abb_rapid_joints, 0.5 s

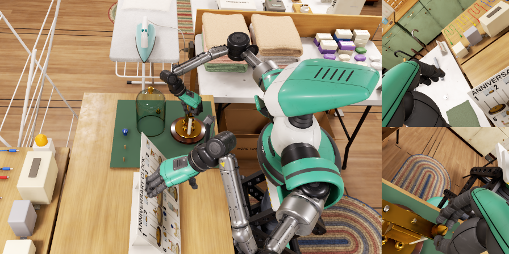R joints 98 71 -103 103 113 -109 -140, 338 -344 188, 0 0 -100, -99 11 0, 15, tips 14 29 124, 24 60 126, 6 58 125, -10 40 65, -21 39 59. L joints 89 53 -36 113 73 -115 45, 436 240 491, 0 0 -100, -100 0 0, 96, tips 15 12 123, 21 -106 124, 4 -106 125, -13 -107 122, -28 -104 102. Torso joints 293. Base. Camera 473 801 1336, -8 -67 -73, -100 4 7
T_ROB_R: MoveAbsJ [98.3,71.5,-103.2,103.5,112.6,-109.4,-139.6], vmax, fine, tool0;
T_ROB_R: g_MoveTo 14.7;
T_ROB_R: Set_thumb [14.5,29.4,123.8];
T_ROB_R: Set_index [24.0,60.2,125.8];
T_ROB_R: Set_middle [6.0,58.0,124.9];
T_ROB_R: Set_ring [-9.6,40.3,65.2];
T_ROB_R: Set_little [-21.4,38.8,59.0];
T_ROB_L: MoveAbsJ [88.9,53.2,-35.5,113.4,73.3,-114.9,44.7], vmax, fine, tool0;
T_ROB_L: g_MoveTo 96.0;
T_ROB_L: Set_thumb [15.0,12.0,123.1];
T_ROB_L: Set_index [21.1,-105.7,124.2];
T_ROB_L: Set_middle [4.0,-106.2,125.3];
T_ROB_L: Set_ring [-12.5,-106.9,121.5];
T_ROB_L: Set_little [-28.1,-104.4,102.2];
Set_torso [292.5];
Set_base [0.0,0.0,0.0];

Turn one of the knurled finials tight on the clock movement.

T_ROB_R: MoveAbsJ [95.3,88.9,-99.5,106.7,125.0,-84.0,-96.6], vmax, fine, tool0;
T_ROB_R: g_MoveTo 0.0;
T_ROB_R: Set_thumb [16.6,41.2,121.6];
T_ROB_R: Set_index [23.0,52.0,123.3];
T_ROB_R: Set_middle [6.0,53.3,122.7];
T_ROB_R: Set_ring [-10.0,40.3,60.9];
T_ROB_R: Set_little [-20.8,39.7,54.4];
T_ROB_L: MoveAbsJ [89.1,53.1,-35.5,113.3,73.4,-115.1,44.7], vmax, fine, tool0;
Set_base [0.0,0.1,0.0];
